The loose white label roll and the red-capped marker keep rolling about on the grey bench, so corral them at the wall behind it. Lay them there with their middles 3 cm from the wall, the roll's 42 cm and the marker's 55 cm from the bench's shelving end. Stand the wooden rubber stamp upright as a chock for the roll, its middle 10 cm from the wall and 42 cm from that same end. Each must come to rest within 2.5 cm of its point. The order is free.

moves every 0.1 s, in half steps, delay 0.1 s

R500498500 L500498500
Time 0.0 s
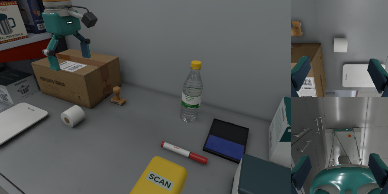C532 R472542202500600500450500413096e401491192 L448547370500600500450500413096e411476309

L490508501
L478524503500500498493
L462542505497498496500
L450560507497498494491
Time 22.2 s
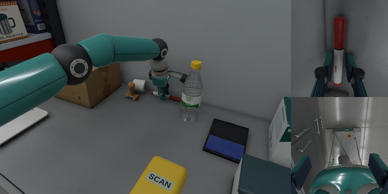C532 R472542202500600500450500413096e401491192 L519601414517593531454536419021e457539347

L495476491
L489450479500500498529
L480426460
L474418441500500500540
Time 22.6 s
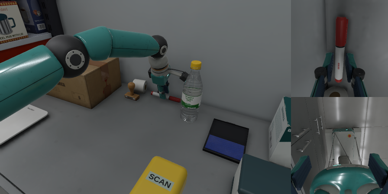C532 R472542202500600500450500413096e401491192 L518596412518593531454536419022e455531345

L473420435500500500540
L473428437498500500540
L476442447498500502529
L482456460
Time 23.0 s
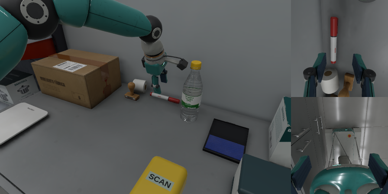C532 R472542202500600500450500413096e401491192 L513580399519593531454537419054e447508337

L491478479
L497492494
hold
hold
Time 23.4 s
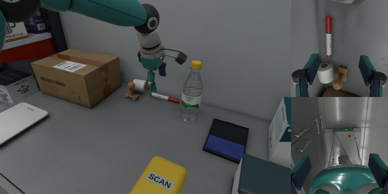C532 R472542202500600500450500413096e401491192 L510574393518593531454536419070e444502334

hold
hold
hold
hold
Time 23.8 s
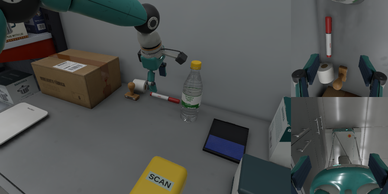C532 R472542202500600500450500413096e401491192 L510574393518593531454536419070e444502334

hold
hold
hold
hold
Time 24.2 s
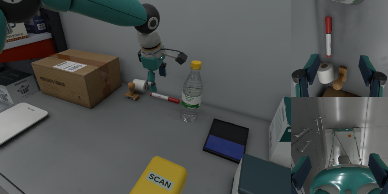C532 R472542202500600500450500413096e401491192 L510574394518593531454536419070e444502334

done
